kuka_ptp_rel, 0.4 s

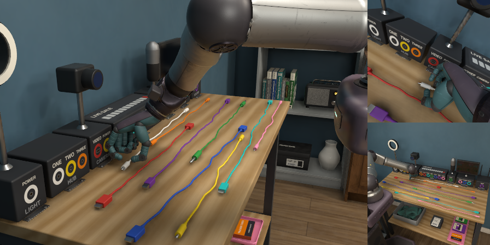R joints -38 87 -63 97 135 67 -77, 607 39 812, -2 31 -95, 100 8 0, 12, tips 18 28 108, 18 66 108, 6 44 74, -10 40 66, -22 39 60. Torso joints 729. Base. Camera 184 775 1196, 33 -89 -32, -94 -35 0

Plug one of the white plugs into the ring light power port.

PTP_REL {A1 0.48, A2 1.24, A3 1.39, A4 -1.05, A5 1.36, A6 -0.92, A7 -0.97}
